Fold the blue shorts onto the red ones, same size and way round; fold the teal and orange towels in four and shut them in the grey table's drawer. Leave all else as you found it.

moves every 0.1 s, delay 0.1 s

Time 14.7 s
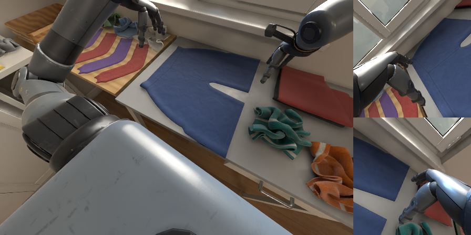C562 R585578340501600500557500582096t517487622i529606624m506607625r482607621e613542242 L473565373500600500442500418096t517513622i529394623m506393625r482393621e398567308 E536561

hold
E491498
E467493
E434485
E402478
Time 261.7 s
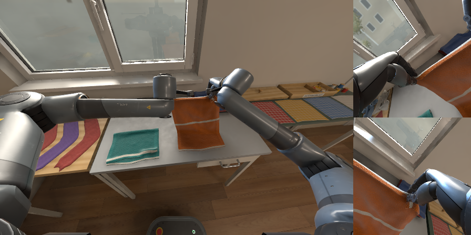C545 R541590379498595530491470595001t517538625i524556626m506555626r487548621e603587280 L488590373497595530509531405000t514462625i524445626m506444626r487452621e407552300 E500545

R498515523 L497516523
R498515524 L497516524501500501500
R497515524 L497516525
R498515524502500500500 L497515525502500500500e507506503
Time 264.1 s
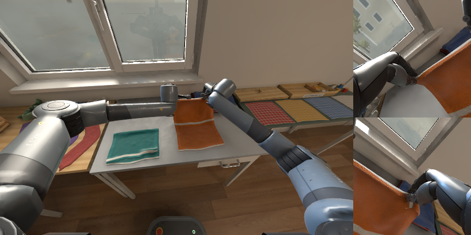C545 R543609400497594533490467594001t517538625i524556626m506555626r487548621e593591287 L490608395497595532510533406000t514462625i524445626m506444626r487452621e418562305 E500545

R513513483497498500500 L513512481498499500500
R511513482 L511512479498499500500e502503500
R509511481498499500500 L510512478498499500500e502503500
R508511479498499500500 L509511477498499500500e502505500
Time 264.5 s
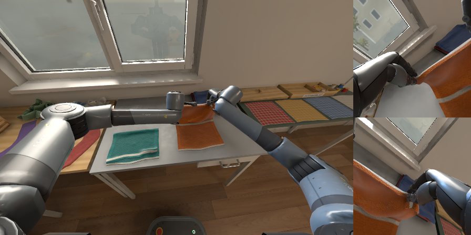C545 R549614393496595530488470595001t517538625i524556626m506554626r487548621e599593280 L496614386496595530511530405000t514462625i524445626m506444626r487452621e421564306 E500545

R508511478498499500500e515500483 L507511477498499499500e500506499
R507512478498499500500 L506512477498499500500
R506512479498499499500 L506512477498499500500
R506514480497499499500 L506513477497499500500
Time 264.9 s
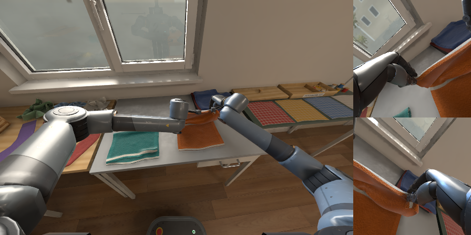C545 R552618384495596527487472595001t517538625i524556626m506554626r487548621e605593272 L499618377496596527513527405000t514462625i524446626m506444626r487452621e421567305 E500545

R505514480 L504515478497499500500
R505515480498500500500 L504515479
R505516480497500500500 L504516479498500499500e502506499
R504517480 L504516479497500499500
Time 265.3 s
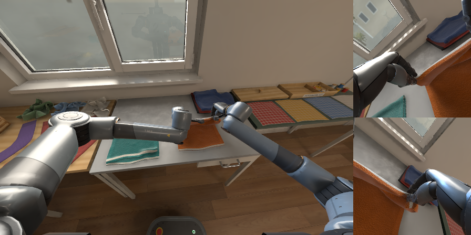C545 R554626374496597524486476596001t517538625i524556626m506554626r487548621e609594265 L502626366496597524514524404000t514462625i524446626m506444626r487452621e421571304 E500545

R504518480498499499500 L504516480
R503518480497499499500 L503518480498499500500
R502517481497500500500 L502518481497500500500
R502517483 L501516483497500500500
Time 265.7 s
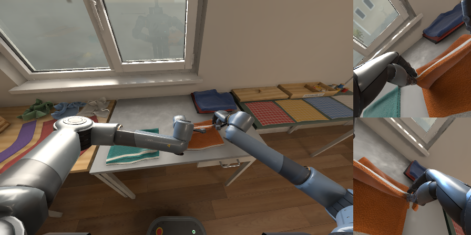C545 R556634365496598520485479597001t517538625i524556626m506554625r487548621e611596258 L503634357497598520515521403000t514462625i524446626m506444626r487452621e421575303 E500545

R502515485498500499500 L501515485
R502512488 L501512488499500500500
R501509492499500500500 L501509492499500500500
R500505496499500500500 L500504496e500499500
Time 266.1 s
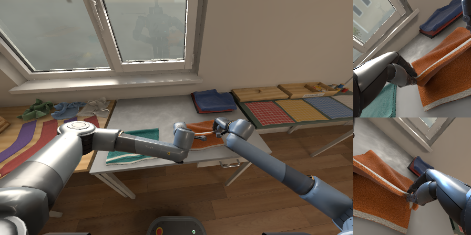C545 R557640359497598518485482597001t517538625i524556626m506554625r487548621e612597252 L504640351497598518515518403000t514462625i524446626m506444626r487452621e421579302 E500545

hold
L499500500
hold
hold
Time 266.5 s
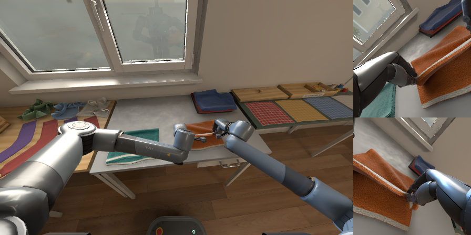C545 R556641359497598517485482597001t517538625i524556626m506554625r487548621e612597251 L504641351497598518515518403000t514462625i524446626m506444626r487452621e422579302 E500545

hold
R499501498 L499501497
R498503495501500500500 L498503494
R497505492 L497505491501499500500
R497506489502499500500 L497506489
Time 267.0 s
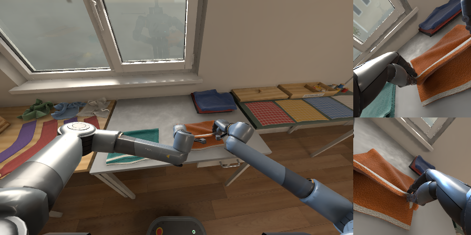C545 R556642357497598518485482597001t517538625i524556626m506554625r487548621e612598250 L503642349497598518515518403000t514462625i524446626m506444626r487452621e421580301 E500545

R497507488 L498508488502499500500
R499508489501499500500 L499509488
R500508491 L500508490
R500508492 L500507491
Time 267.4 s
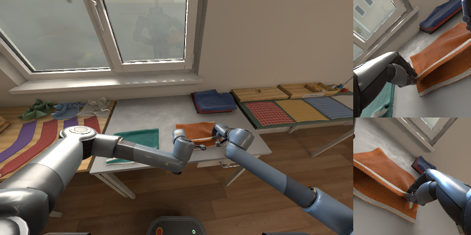C545 R555645353496598520484480597001t517538625i524556626m506554625r487548621e612599246 L503645344496598520516520403000t514462625i524446626m506444626r487452621e421583300 E500545

R500506493 L500506493
R501504495 L500505495e501500501
hold
R500501499
